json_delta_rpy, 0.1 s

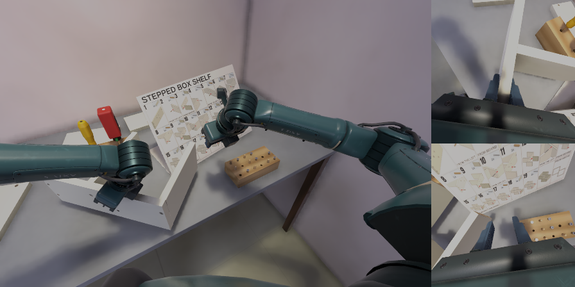R 534 -202 175, 52 6 -85, 14 -99 1, 40. L 480 106 127, 34 44 -83, 80 -60 1, 18. Base. Head -22 42. Camera 108 -31 579, 69 -28 -67, -37 -93 0

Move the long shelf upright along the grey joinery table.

{"left": {"position": {"x": -0.4, "y": 0.0, "z": -8.7}, "grip": 0.00}}
